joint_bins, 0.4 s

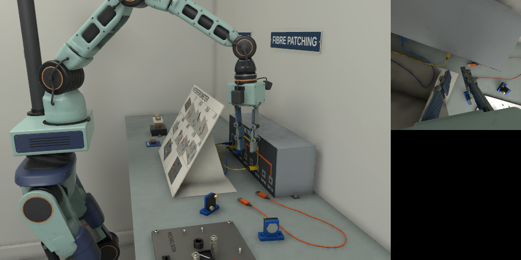R joints 24 42 1 81 -3 55 -57, 571 -242 138, 3 -5 -100, 58 -81 6, 32. Torso joints 406. Base. Camera 226 -1198 460, 19 95 -27, 98 -20 -1

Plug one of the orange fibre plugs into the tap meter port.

145 126 142 136 119 116 71 59 128 128 128 128
